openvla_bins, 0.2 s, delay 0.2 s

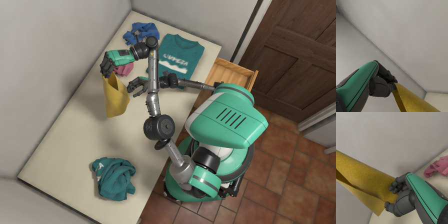R -185 -101 1256, -69 70 -20, -72 -65 25, 30, tips 15 24 124, 21 69 126, 4 69 125, -13 70 121, -27 72 110. L -258 -166 992, -61 63 47, 67 11 73, 0, tips 15 -42 124, 22 -52 126, 5 -45 124, -13 -47 121, -28 -49 109. Base. Camera 2187, 2 -35 -93

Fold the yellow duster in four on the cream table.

128 128 128 128 128 128 78 128 128 128 128 128 128 128 128 128 128 128 128 128 128 128 128 128 128 128 128 128 1 128 128 128 128 128 128 128 128 128 128 128 128 128 128 128 128 128 128
